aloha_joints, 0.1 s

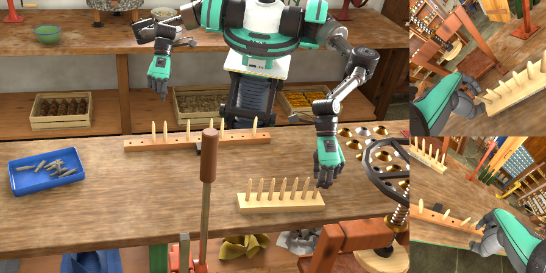R joints 38 65 -19 122 60 -80 30, 490 -277 179, 0 0 -100, 99 14 0, 19, tips 15 23 125, 15 70 125, 6 44 74, -10 41 66, -21 39 59. L joints 91 40 -87 66 56 -63 54, 698 290 107, -1 1 -100, -94 -34 1, 25, tips 15 -28 124, 24 -68 125, 6 -68 125, -10 -40 65, -21 -39 59. Torso joints 236. Base. Camera 1671 128 913, -79 -16 -59, -24 97 6
[1.586, 0.693, -1.527, 1.152, 0.986, -1.099, 0.949, 0.26, 0.015, -0.028, 0.124, 0.024, -0.068, 0.125, 0.006, -0.068, 0.125, -0.010, -0.040, 0.065, -0.021, -0.039, 0.059, 0.655, 1.140, -0.323, 2.135, 1.041, -1.403, 0.522, 0.19, 0.015, 0.023, 0.125, 0.015, 0.070, 0.125, 0.006, 0.044, 0.074, -0.010, 0.041, 0.066, -0.021, 0.039, 0.059, 0.236, 0.000, 0.000, 0.000]

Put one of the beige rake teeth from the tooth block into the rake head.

[1.550, 0.684, -1.540, 1.137, 0.964, -1.057, 0.973, 0.24, 0.015, -0.029, 0.124, 0.024, -0.068, 0.125, 0.006, -0.066, 0.125, -0.010, -0.040, 0.065, -0.021, -0.038, 0.059, 0.655, 1.141, -0.321, 2.137, 1.042, -1.404, 0.523, 0.19, 0.015, 0.023, 0.125, 0.015, 0.070, 0.125, 0.006, 0.043, 0.074, -0.010, 0.041, 0.065, -0.021, 0.040, 0.059, 0.236, 0.000, 0.000, 0.000]
